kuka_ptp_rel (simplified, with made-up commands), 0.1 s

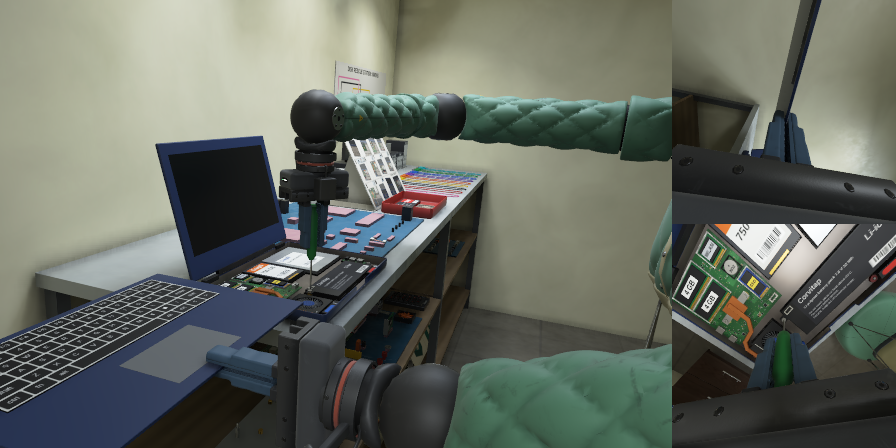R joints 90 7 -90 88 -90 89 -64, 735 223 110, -1 0 -100, -58 -82 0, 17. L joints 61 98 -92 122 -56 -39 48, 653 613 88, 100 0 0, 0 0 100, 3. Torso joints 595. Base. Camera 392 999 343, 35 -91 -23, -93 -37 6

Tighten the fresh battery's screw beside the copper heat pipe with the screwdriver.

R: PTP_REL {A1 0.01, A2 -0.06, A3 0.03, A4 -0.05, A5 -0.01, A6 0.08, A7 -11.47}
R: GRIP(0.0)
L: GRIP(0.0)
